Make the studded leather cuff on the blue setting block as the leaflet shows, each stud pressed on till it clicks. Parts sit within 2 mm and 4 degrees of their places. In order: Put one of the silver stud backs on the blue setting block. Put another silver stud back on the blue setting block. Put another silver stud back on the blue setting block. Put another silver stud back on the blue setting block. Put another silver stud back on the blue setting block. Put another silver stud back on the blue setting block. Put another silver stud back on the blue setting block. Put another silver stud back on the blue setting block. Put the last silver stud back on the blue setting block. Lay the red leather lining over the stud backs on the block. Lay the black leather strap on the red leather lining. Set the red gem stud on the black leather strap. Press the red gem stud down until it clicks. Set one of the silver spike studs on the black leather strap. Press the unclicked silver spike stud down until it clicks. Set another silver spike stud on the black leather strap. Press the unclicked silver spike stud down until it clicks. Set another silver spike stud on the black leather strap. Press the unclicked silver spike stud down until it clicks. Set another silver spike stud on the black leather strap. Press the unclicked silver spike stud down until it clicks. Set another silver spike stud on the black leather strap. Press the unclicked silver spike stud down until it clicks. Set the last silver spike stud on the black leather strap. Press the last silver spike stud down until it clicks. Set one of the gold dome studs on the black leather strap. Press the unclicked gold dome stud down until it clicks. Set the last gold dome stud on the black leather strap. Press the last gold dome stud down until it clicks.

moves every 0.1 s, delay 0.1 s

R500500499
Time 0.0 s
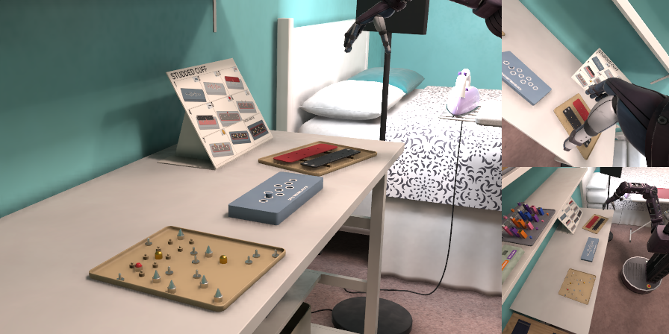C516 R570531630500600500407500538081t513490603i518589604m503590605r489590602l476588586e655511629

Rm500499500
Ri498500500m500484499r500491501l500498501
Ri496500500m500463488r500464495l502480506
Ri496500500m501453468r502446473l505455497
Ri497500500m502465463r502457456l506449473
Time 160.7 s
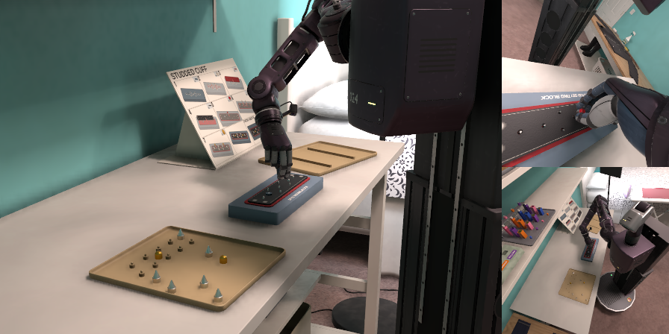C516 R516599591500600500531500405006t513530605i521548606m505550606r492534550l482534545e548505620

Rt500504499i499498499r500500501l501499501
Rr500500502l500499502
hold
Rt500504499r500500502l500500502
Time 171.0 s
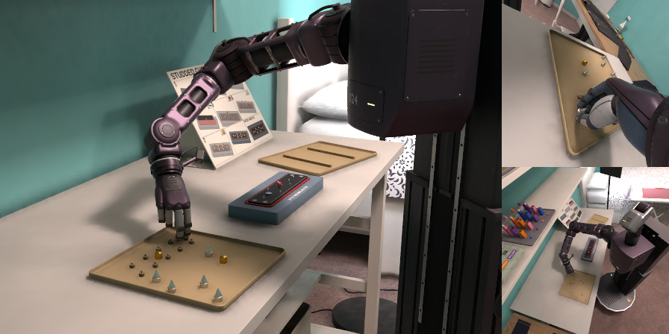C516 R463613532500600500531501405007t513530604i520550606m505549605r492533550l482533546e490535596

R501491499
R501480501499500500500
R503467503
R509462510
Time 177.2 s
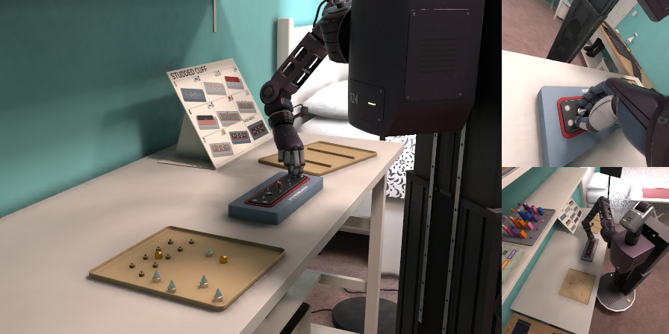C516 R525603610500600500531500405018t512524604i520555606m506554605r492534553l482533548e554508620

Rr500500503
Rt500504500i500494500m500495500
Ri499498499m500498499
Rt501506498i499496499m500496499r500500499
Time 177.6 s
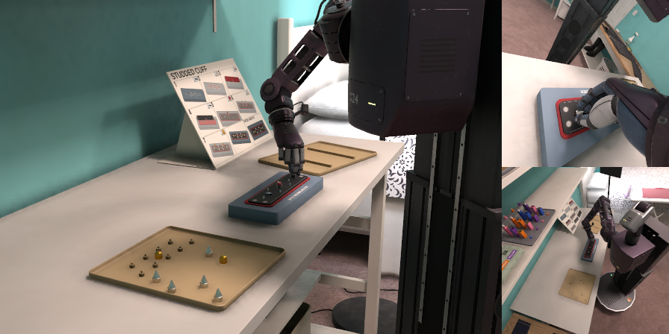C516 R525602610500600500531500405008t513528605i520549605m506550605r492534556l482533550e555507620

Rt500503500i500498500m500498500r501500500
Rt500503499i500498499m500498499r500500499
Rt500506498i499497499m499497498r500500498l500500498
Rt501510496i499495498m499496497
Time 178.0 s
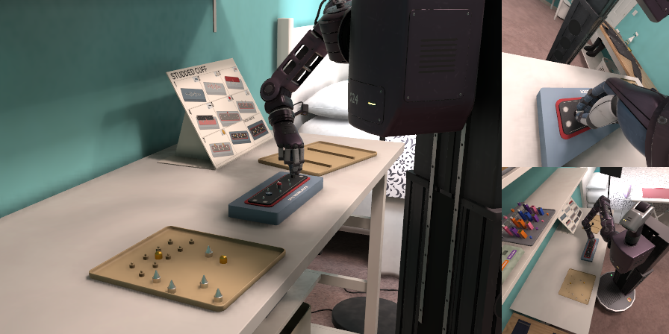C516 R525602610500600500531500405004t513531604i520547605m506548605r492534555l482533550e555507620

Rt501509497i499496499r500500497l501500498
R500501499i499496498m500496498l501501498
R500504499t500506498m500496499r500500498
R499507499r500500498l500500498
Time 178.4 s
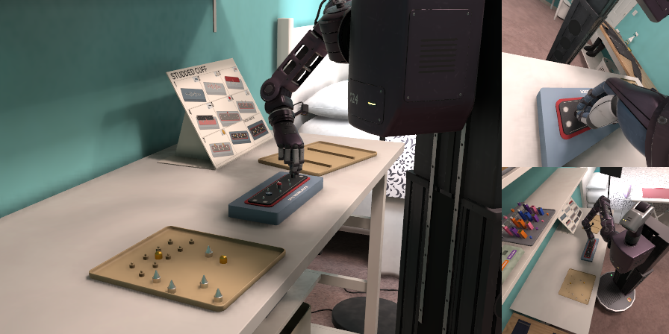C516 R525603610500600500531500405001t513533603i519546604m505547603r492534552l482534547e555508620

R500509500t500507498i500496499m500497500r500500498l500500498
R500509500m500498500r500500498
R500509500
Rt501509497m500497499r500501498l500500498
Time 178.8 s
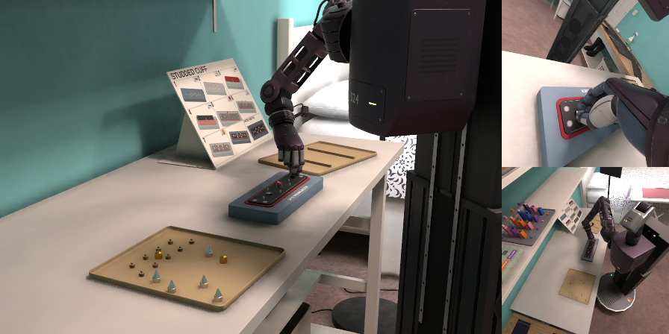C516 R525603610500600500531500405002t513531604i520545604m504547604r492534550l482534545e554508620

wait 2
R500505499
R500503499r499501499l500501499
R500501499
R500500499t501507498i499498499m500497499
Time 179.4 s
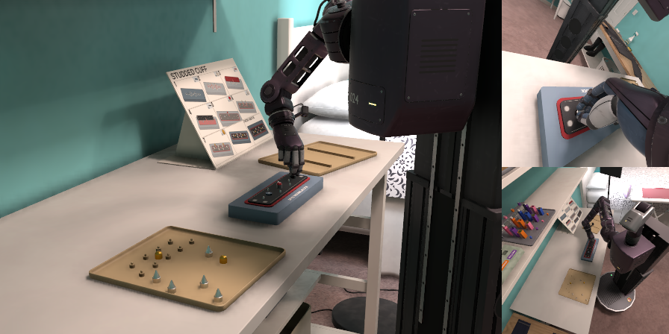C516 R525603610500600500531500405001t513532603i520545604m504547605r492535547l482534543e554508620

R500500499t500502499i500499499m500499499r501500500
Rt500498500i500501500m500501499r501499501l500499501
Rt500496500i500503500m500503499
hold
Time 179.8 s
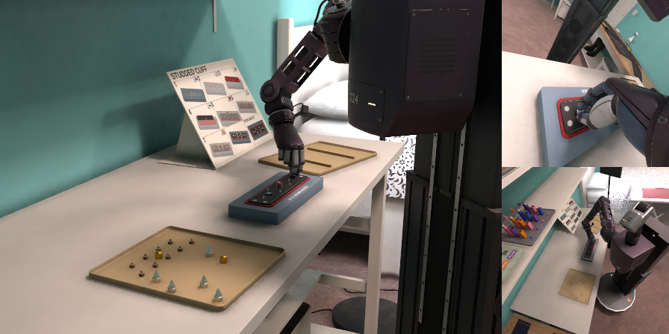C516 R525603610500600500531500405004t513531603i520546604m504548604r492535548l482534543e554508620

hold
R499498498i500502500r500500501
R499494498t500499501i500503501m501502501r500499502l501499503
R499489498t500498501i500503501r499499505
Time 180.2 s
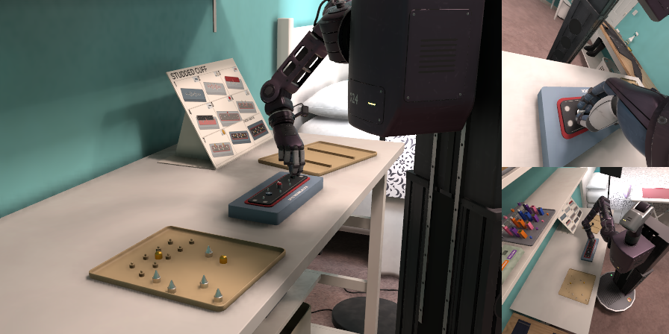C516 R525603610500600500531500405009t513529603i520549604m504551604r492534548l482534544e555508620

R497486491500500499500t500498501i500503501m501502501
R492487482t500498500l500500504
R486491469t500498500m500501500r500500502l500500503
R481495458i500501500m500501500r500500502
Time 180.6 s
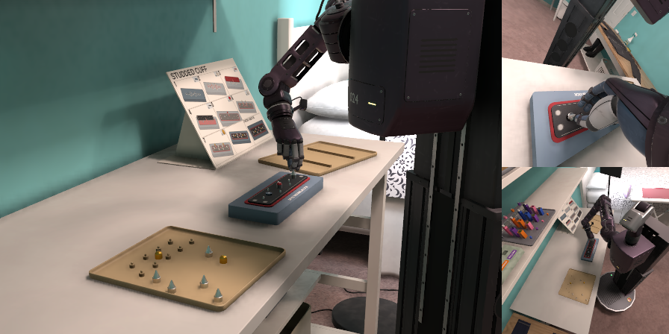C516 R523598606500600501531500405014t513526604i520553605m505553605r491533553l482533548e555505620

R479497452l500500501
R478499450i500501500m500501500
R478500450r500500501
R478500450t500499500
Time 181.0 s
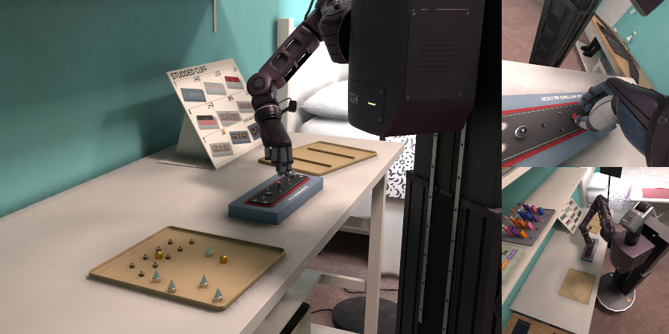C516 R514597586501600501531500405016t513525604i520554605m505554605r492533555l482533550e545506621

R478500450
R478500451i500501500m500501500
R478500451
R478500450t500499500
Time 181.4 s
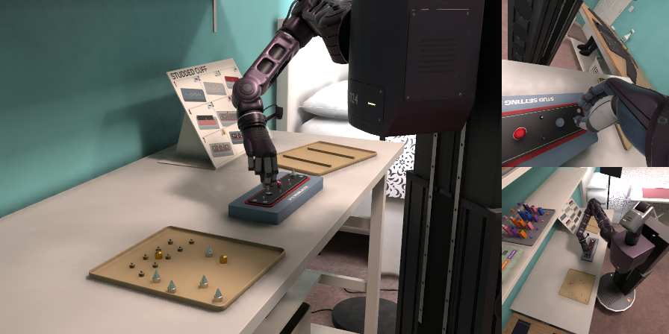C516 R504597566501600501531500405017t512525604i520554605m505554605r492533555l482533550e530512620

R478500450
R478499450
R479499451
R479500450i500501500m500501500
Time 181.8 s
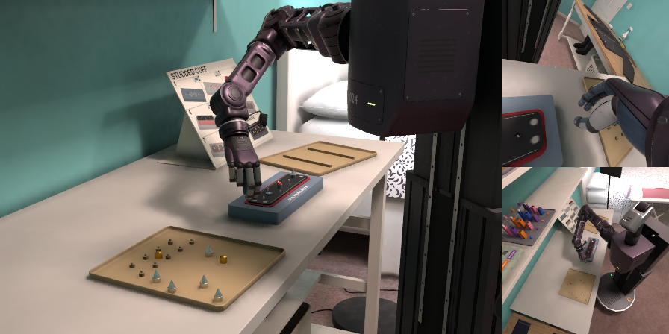C516 R496597548501600501531500405018t512524604i520555605m505555605r492533555l482533550e517519616

R479500450
R478500450t500499500e458517469
R479502452e460514466
R480506454
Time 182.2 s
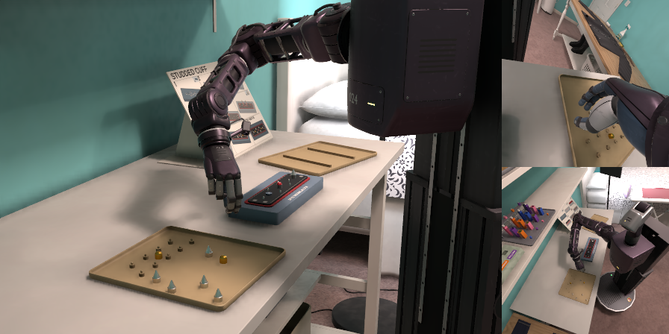C516 R486597526501600501531500405020t512523604i520556605m505556605r492533555l482533550e494529602

R485512463
R490516474
R495516486
R498514494
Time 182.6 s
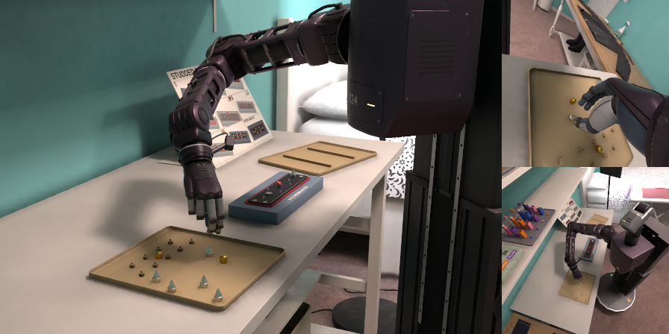C516 R479603512501600501531500405020t512523604i520556605m505556605r492533555l482533550e486535591

hold
R501503500
hold
hold
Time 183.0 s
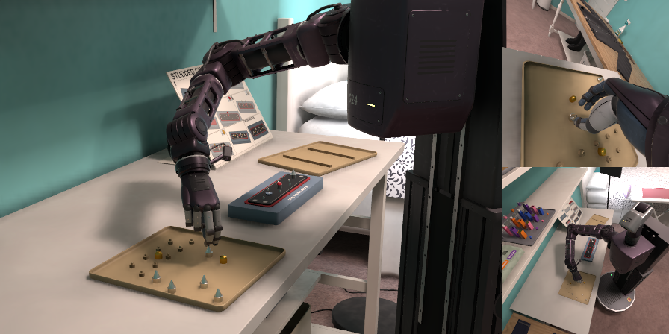C516 R479606511501600500531500405020t512523604i520556605m505556605r492533555l482533550e486536591

R501499499
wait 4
R501500500
R502500500
hold
hold
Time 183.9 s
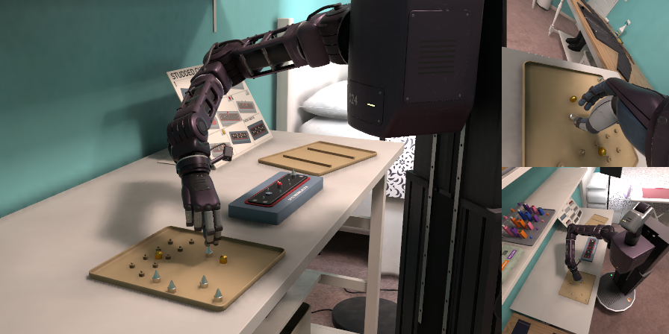C516 R479606511501600500531500405020t512523604i520556605m505556605r492533555l482533550e486536591

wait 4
R499503499500500501500
R498507499
R499512500
R500514500
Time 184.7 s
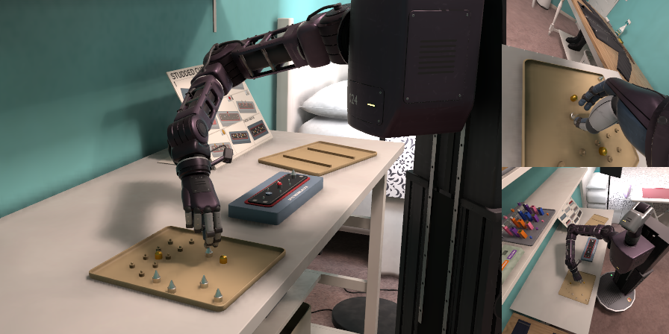C516 R479608511500600500531500405020t512523604i520556605m505556605r492533555l482533550e486537590

R501513499
R501510499
R501506499
hold
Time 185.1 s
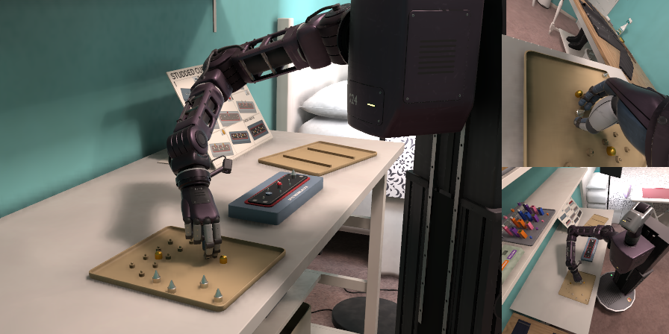C516 R479613511500600500531500405020t512523604i520556605m505556605r492533555l482533550e486539589

hold
Rt500504500i500495500m500495500
hold
Ri500495500m500495500
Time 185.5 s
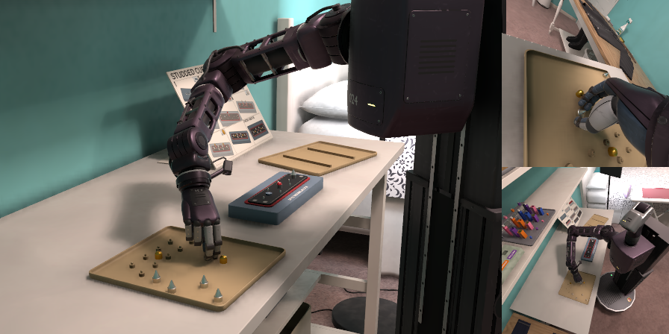C516 R479613511500600500531500405015t512525604i521554606m505552605r492533555l482533550e486539589

Rt500503500i499493499m500495500
Rt500503500
Rt500503500i499495499
Rt501500500i500499500
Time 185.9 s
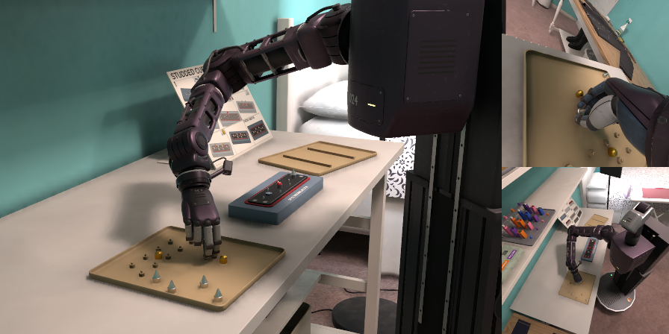C516 R479613511500600500531500405009t512527604i520550606m505549605r492533555l482533550e486539589

Rt501504499i499497499m500497499r500501499
Rt501506498i499496498m500496498r500500497l501500498
Rt500507498i499495498
Rr500500498
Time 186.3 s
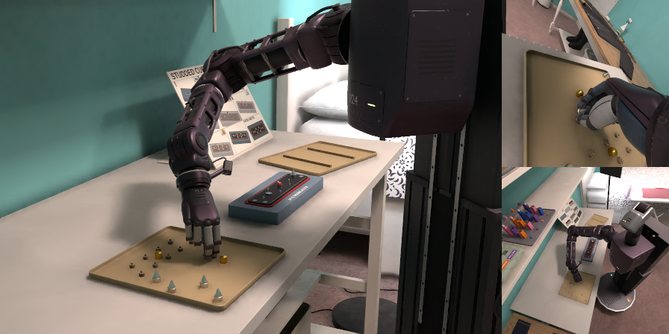C516 R479613511500600500531500405008t513528604i520549605m505548605r492533553l482533548e486539589

Rr500500498l500500498
Rr500500498
Rr500500498l500500498
R500497500
R500490500
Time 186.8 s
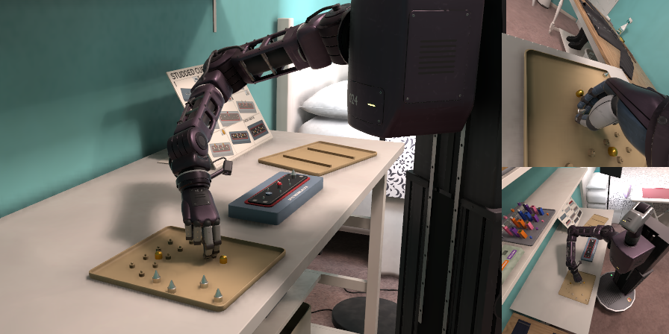C516 R479612511500600500531500405007t513528604i520549605m506548605r492533551l482533546e486539589

R502478501i500496499r500501498l500501499
R504465504
R508460514e510476520
R515465527
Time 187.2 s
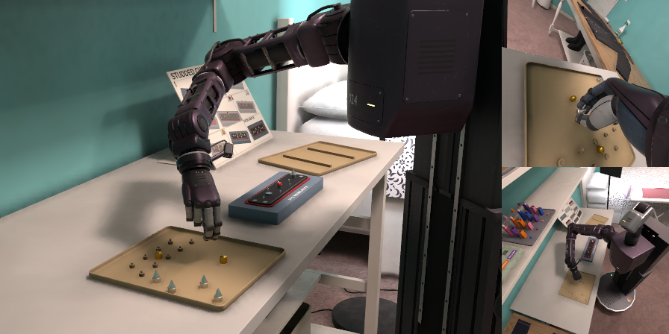C516 R479602513499600500531500405007t512528604i521549605m506548605r492534549l482534545e487535592

R521476538
R524488546
R525497550
R526500551
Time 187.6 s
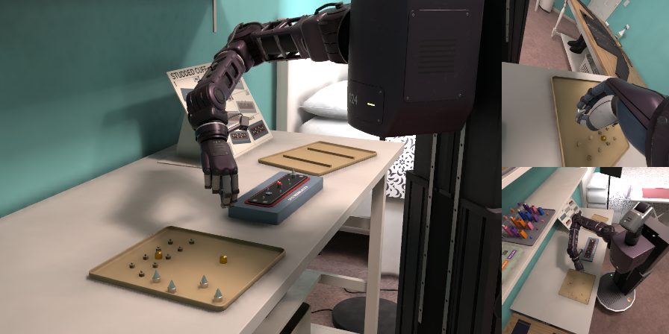C516 R488594530499600500531500405007t512528604i521549605m506548605r492534549l482534545e499526606

R527500551
R527500551
R526500551
R525501550
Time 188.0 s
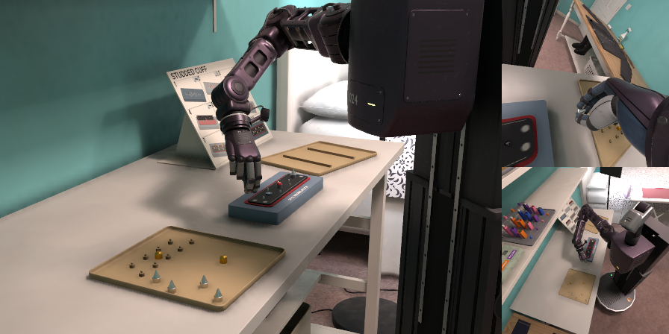C516 R500594554499600500531500405007t512528604i521549605m506548605r492534549l482534545e525515619

R525501551e548480508
R525500550e546483504
R525500550e543486501
R525500550
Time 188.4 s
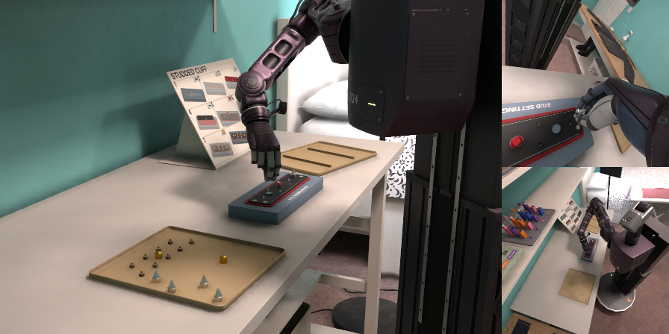C516 R510594572499600500531500405007t512528604i521549605m506548605r492534549l482534545e540509621

R524503549
R522507545
R517510535
R509512520
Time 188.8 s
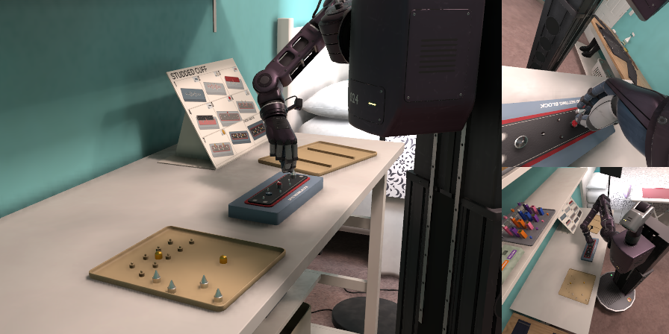C516 R520595592499600499531500405007t512528604i521549605m506548605r492534549l482534545e554505620

R503510508
R500505501
R500501499
Rt502507498r500501499l500501499
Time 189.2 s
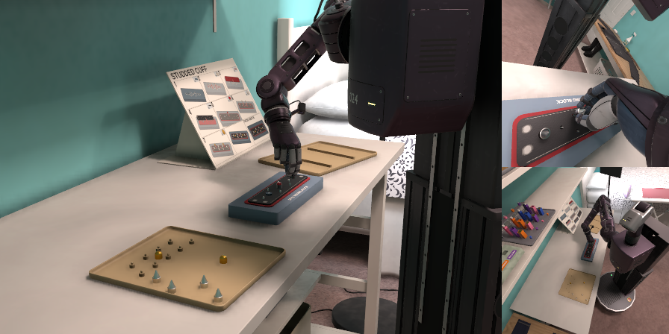C516 R522599596500600500531500405007t512528604i521549605m506548605r492534549l482534545e555506620

hold
hold
hold
R498500498
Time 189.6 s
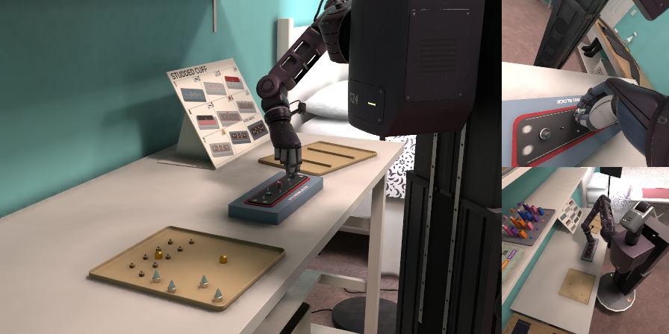C516 R522599596500600500531500405007t513529604i521549605m506547605r492535548l482535544e555506620

hold
hold
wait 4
R499503499
R499507499
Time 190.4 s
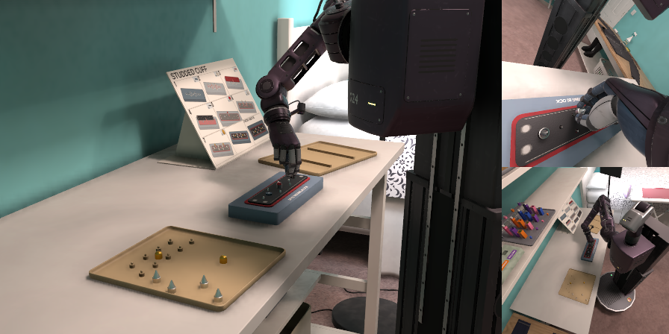C516 R521599596500600500531500405007t513529604i521549605m506547605r492535548l482535544e555506620

R500509499
R500508498
R500506498
R500505499
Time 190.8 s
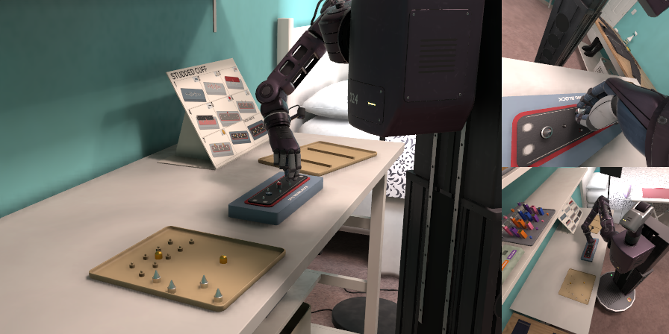C516 R521602596500600500531500405007t513529604i521549605m506547605r492535548l482535544e553508620

R500503499
hold
hold
Rt501505499i499498500m500498500
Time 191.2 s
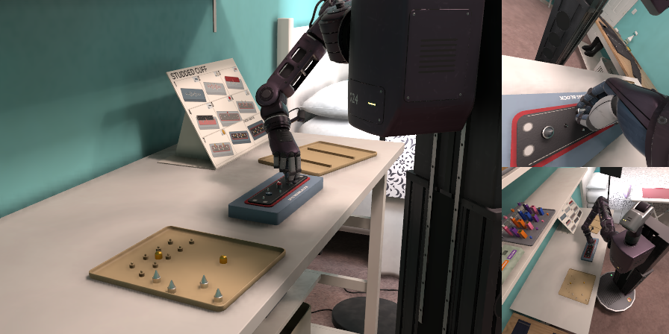C516 R521604596500600500531500405007t513529604i521549605m505547605r492535548l482535544e552508621

Rt500501500i500499500m500499500
Rt500498500i500501500m500501500
Rt500496500i500503500m500504500
Rt500496500i500504500
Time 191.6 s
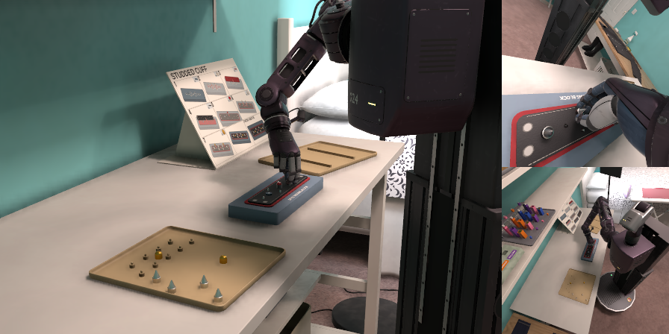C516 R521604596500600500531500405009t513528604i521550606m506548605r492535548l482535544e552508621

Rm500503500
Rt500499500i500503500m500504500r500500502l500499502
Rl500499503
Ri499501500r500499505l500500503
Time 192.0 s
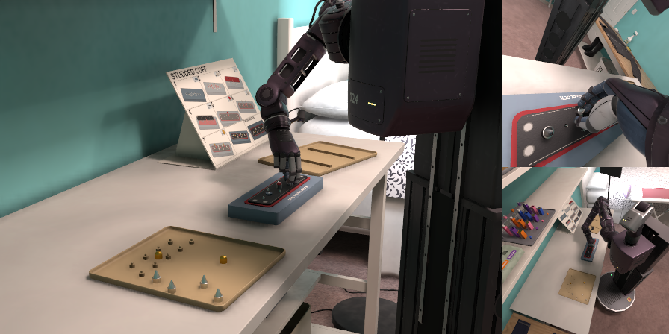C516 R521604596500600500531500405016t513524604i521554606m506552605r492535548l482535544e552508621

Rt500499500r500500503l500500503
Rr500500503l500500501
R500497499r500500502l500500501
R500496499t500504501i500494500m500495500r500499503l501499502
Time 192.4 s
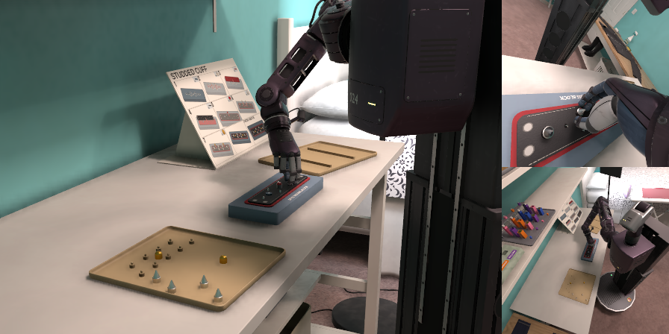C516 R521604596500600500531500405018t513524604i520555606m506555605r492535553l481534548e552508621

R500497498
Rt500505500i500494500m500495500
R500499499i500498499m500499499
Rt500507498i499496499m500497499r500500499
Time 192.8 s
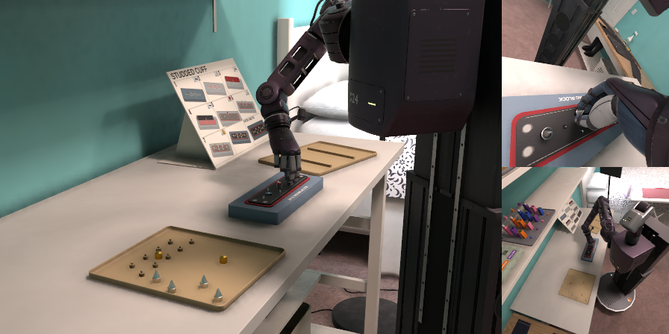C516 R522603596500600500531500405010t513527605i520549606m506550605r492534556l482533550e553508620

Rt500501500i500499500m500499500r499500500
Rt500504499i500497500m500498500r500500499
Rt501507497i499496498m499496498r500500498l500500498
R499501499t501511496i499494498m499495498
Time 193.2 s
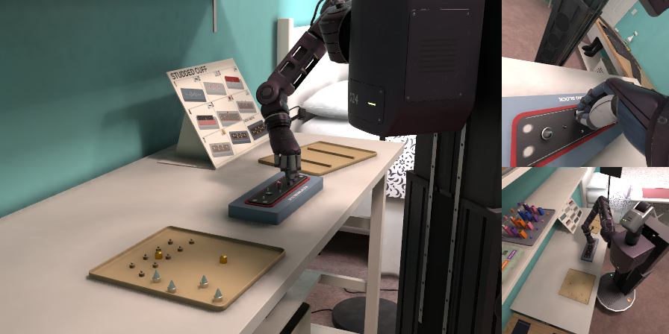C516 R522602596500600500531500405004t513531604i520546605m506548605r492534555l482533550e553508620

R499503499t501509497i499496498r500500497
R499506499i499495499m500495498l501500498
R500508499m500495498r500500498
R499509500r500500498l501501498
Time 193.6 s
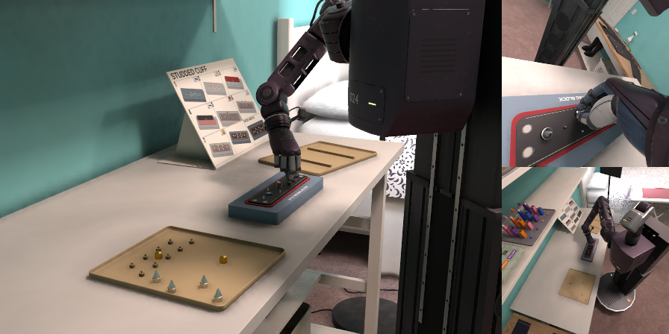C516 R522603595500600500531500405001t513532603i520545605m505548604r492534552l482533547e552508620

R499509500t501509497i499496498r500500498l500500498
hold
Rt501510497r500500498l500500498
hold
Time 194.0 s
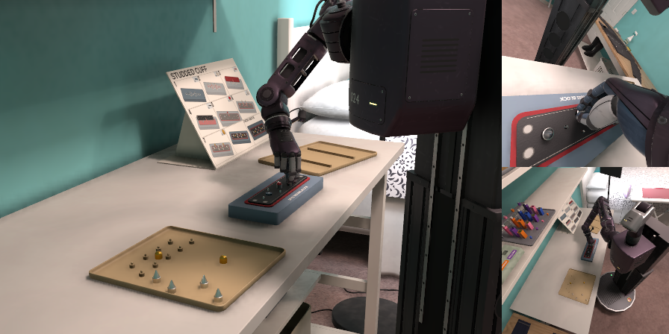C516 R522604595500600500531500405002t513531604i519544604m505548604r492533549l482533544e552508621

hold
R499506499
R499504499r500501499l500501499
R499502499
R499500499t501509497i499497499m500496498
R499500499t500504499i500498499m500498499
Rt500499500i500500499m500500499r500499501l500499501
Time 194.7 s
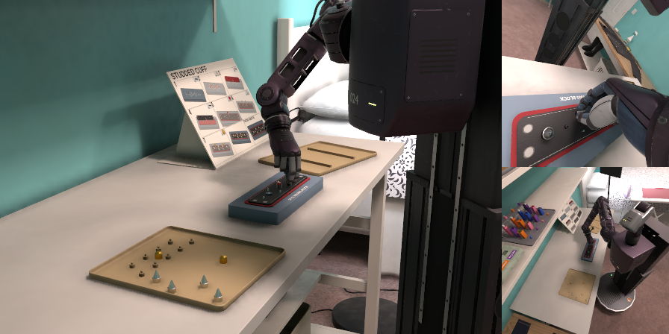C516 R522603596500600500531500405002t513532603i520545605m505548605r492534548l482534543e552508620

Rt500497500i500502500m500502500
Rt500496500i500503500m500503500
hold
hold
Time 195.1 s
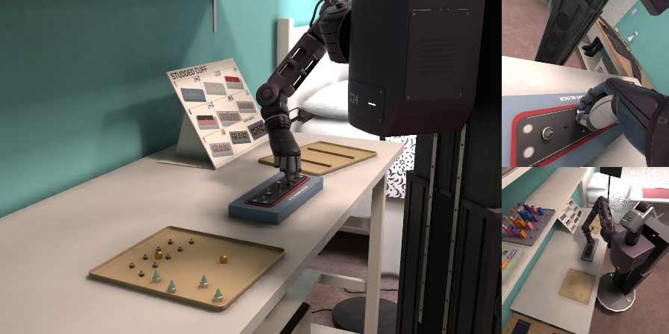C516 R522603596500600500531500405008t513528604i520547604m505550605r492533549l482533544e552508621

Rt500501500
Rt500501500
R500496499
R500490499
R498486493t500499500i500503500r500500501l500500501
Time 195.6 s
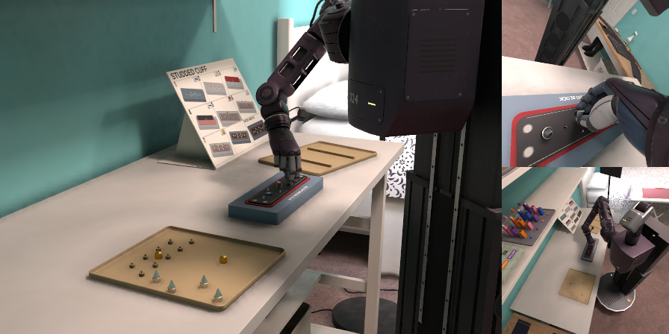C516 R522602596500600500531500405009t513528604i520548604m505551605r492533549l482533544e553508620

R494486483t500498501i500504501m500501500r500500503l501499502
R489490470t500497501i500504501m500502500l501499504
R485494459i500503501r499501504
R482497451l500500502
